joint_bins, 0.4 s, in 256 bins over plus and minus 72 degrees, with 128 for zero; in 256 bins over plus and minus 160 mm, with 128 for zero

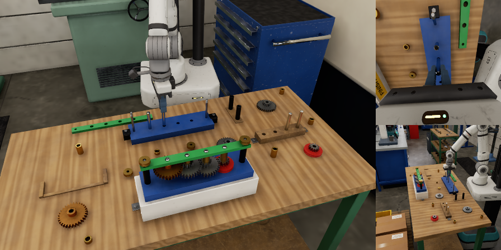R joints 7 4 137 0 39 73, 382 -42 107, 0 0 -100, -99 -16 0, 11. Torso joints 479. Base. Camera 1248 -50 724, -77 9 -63, 12 99 -1

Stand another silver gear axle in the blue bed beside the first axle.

128 130 129 128 125 128 0 128 128 128 128
